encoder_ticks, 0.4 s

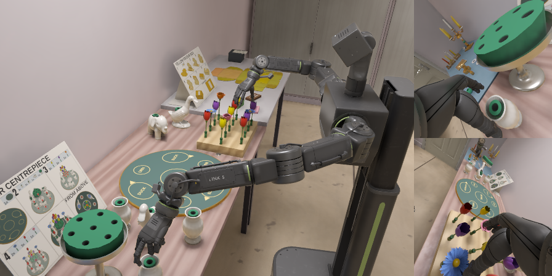R joints 137 92 -131 103 114 -67 -44, 436 -406 169, 0 0 -100, 63 78 0, 81, tips 13 -10 103, 18 89 104, 3 90 105, -11 90 102, -24 88 86. L joints 98 48 -121 42 79 -57 64, 636 573 112, 0 0 -100, -50 -86 0, 80, tips 13 7 104, 20 -86 106, 5 -86 106, -9 -33 55, -18 -32 50. Torso joints 666. Base. Camera 396 1278 864, 12 -87 -48, -99 -15 3
3603,3094,553,3219,3347,1284,1551,81,13,-10,103,18,89,104,3,90,105,-11,90,102,-24,88,86,3162,2592,675,2527,2944,1403,2775,80,13,7,104,20,-86,106,5,-86,106,-9,-33,55,-18,-32,50,666,0,0,2048

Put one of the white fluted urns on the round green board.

3603,3094,553,3219,3347,1284,1551,81,13,-10,103,18,89,104,3,90,105,-11,90,102,-24,88,86,3133,2581,680,2505,2948,1423,2777,73,13,2,104,20,-83,105,5,-82,106,-9,-33,56,-17,-32,50,666,0,0,2048
